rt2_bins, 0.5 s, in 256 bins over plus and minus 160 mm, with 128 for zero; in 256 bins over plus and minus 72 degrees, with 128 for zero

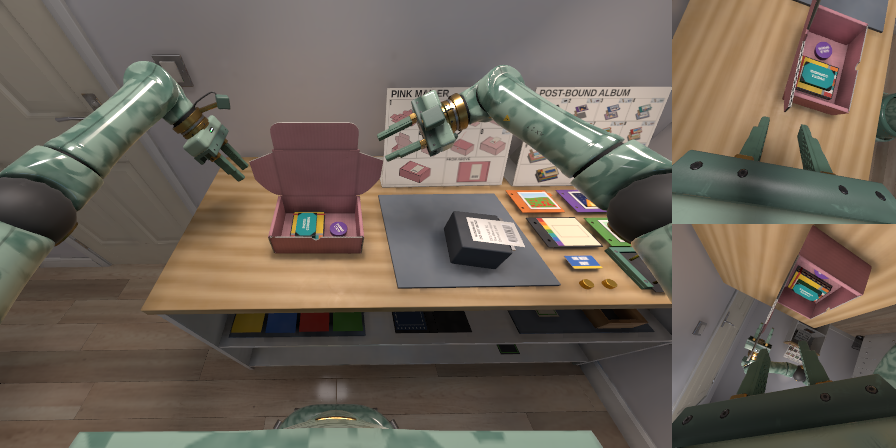R 603 -113 1098, -2 88 -48, -77 -32 -56, 40. L 629 241 1017, 3 -47 -88, -100 -8 1, 40. Base. Head 0 49. Camera 151 0 1354, 66 0 -75, 0 -100 0

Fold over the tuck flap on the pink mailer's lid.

0 152 138 142 149 186 110 162 128 128 128 128 128 128 163 128 128 128 128 128
